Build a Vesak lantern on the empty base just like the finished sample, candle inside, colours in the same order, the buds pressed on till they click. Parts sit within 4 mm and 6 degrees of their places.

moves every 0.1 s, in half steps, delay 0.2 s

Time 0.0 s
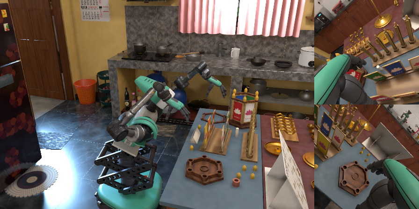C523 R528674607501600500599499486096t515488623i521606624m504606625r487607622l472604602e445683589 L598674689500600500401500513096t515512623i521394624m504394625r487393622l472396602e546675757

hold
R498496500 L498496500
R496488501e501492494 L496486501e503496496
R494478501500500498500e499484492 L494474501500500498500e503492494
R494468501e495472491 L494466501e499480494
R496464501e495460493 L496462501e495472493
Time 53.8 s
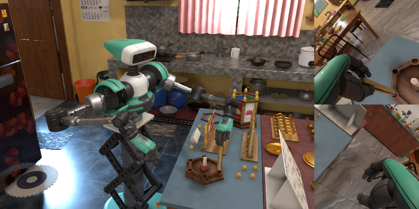C523 R490671499500600500595500468034t515522624i524571625m506571625r490540566l479539560e389637533 L585696575501600494555505583017t516470625i521435625m504439627r490459566l478461560e565664670

hold
L500500500
hold
hold
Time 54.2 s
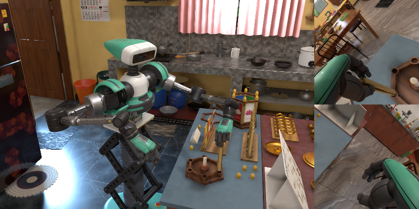C523 R490671499500600500595500468034t515522624i524571625m506571625r490540566l479539560e389637533 L585697575501600494555505584017t516470625i521435625m504439627r490459566l478461560e564665670

hold
hold
hold
hold
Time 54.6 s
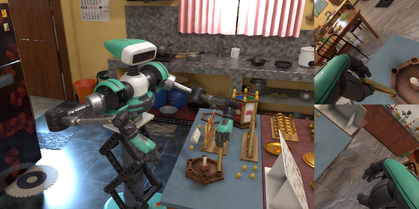C523 R490671499500600500595500468034t515522624i524571625m506571625r490540566l479539560e389637533 L585697575501600494555505584017t516470625i521435625m504439627r490459566l478461560e564665670

L500502502
L502506500
L502508500
L502508500
L502510500
L500510500
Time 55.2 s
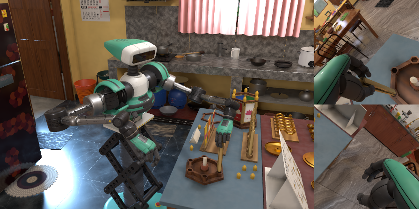C523 R490671499500600500595500468034t515522624i524571625m506571625r490540566l479539560e389637533 L585699576501600494555505584017t516470625i521435625m504439627r490459566l478461560e564665670

L500512500
L500512500
L498516500
L498520500
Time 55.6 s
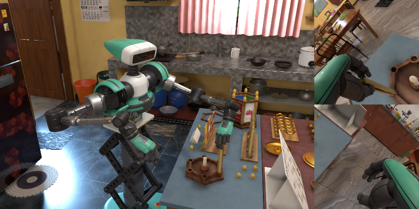C523 R490671499500600500595500468034t515522624i524571625m506571625r490540566l479539560e389637533 L586701576501600494555505584017t516470625i521435625m504439627r490459566l478461560e564666670

L498522500
L500520500
L500512502500500498500
L500504502
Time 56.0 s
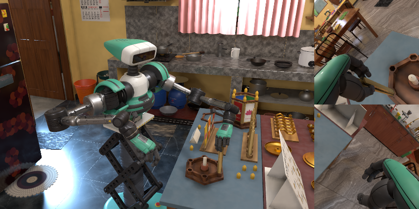C523 R490671499500600500595500468034t515522624i524571625m506571625r490540566l479539560e389637533 L585705575501600494555505584017t516470625i521435625m504439627r490459566l478461560e563668670

hold
L500500500
Lt498500499m500505498
Lt499500500m500502500
L500502500t501500500i500499500m500499500
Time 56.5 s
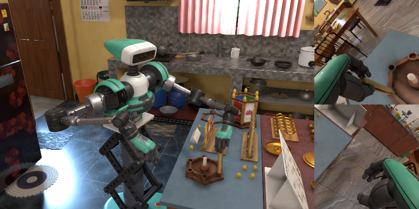C523 R490671499500600500595500468034t515522624i524571625m506571625r490540566l479539560e389637533 L585707576502600494555504584018t516471625i521435625m504440627r490459566l478461560e563668670

Lt501500500i500498500m500498500
Lt500501500i500497500m500497500
Lt500502500i500497500m500497500
Lt499505500i500494500m500494499
Lt499507499i501492500m501489498
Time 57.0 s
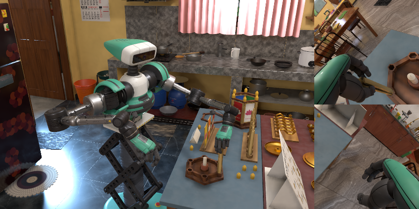C523 R490671499500600500595500468034t515522624i524571625m506571625r490540566l479539560e389637533 L585707575502600494555504584022t516472625i521433625m504437628r490459566l478461560e563668670

Li502495500m502492498
Li502499500
Lt500501500i501502500
Lm501500500
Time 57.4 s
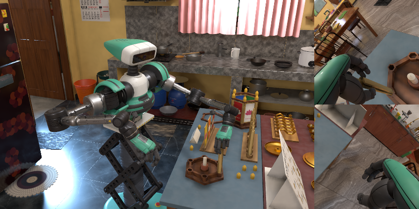C523 R490671499500600500595500468034t515522624i524571625m506571625r490540566l479539560e389637533 L585707575502600494555504584037t515478624i523426625m505427626r490459566l478461560e563668670

hold
hold
L500480500t500501500i500499500
L500460500
L500442500
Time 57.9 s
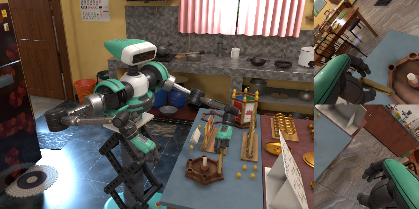C523 R490671499500600500595500468034t515522624i524571625m506571625r490540566l479539560e389637533 L585706575502600494555504584037t515479624i523428625m506427625r490459566l478461560e563668670

L500434502
L500426500500494500500
L500422500502486500500e513468506
L500410502502478500500e515464510
